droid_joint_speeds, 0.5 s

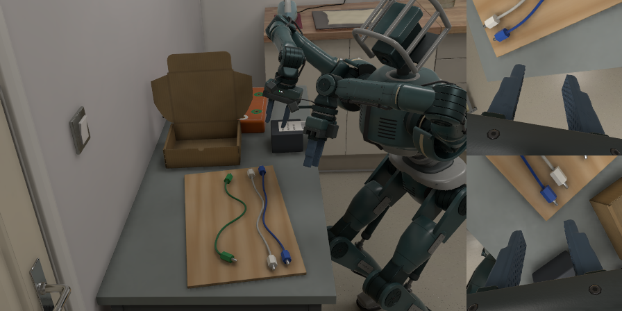R joints 136 31 -107 107 -65 89 27, 415 -119 1000, 23 -10 -97, 65 -73 22, 42. L joints 136 33 -111 108 -78 87 10, 458 148 996, 40 18 -90, -76 -48 -44, 41. Torso joints 228. Base. Camera 1148 1202 1730, -35 -80 -49, -90 44 -7

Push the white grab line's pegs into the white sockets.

[-0.28, -0.26, -0.10, -0.46, -0.03, 0.16, -0.48, 0.74, -0.33, -0.15, -0.13, -0.64, -0.16, 0.03, -0.95, 0.73, 0.000, 0.000, 0.000, 0.000]
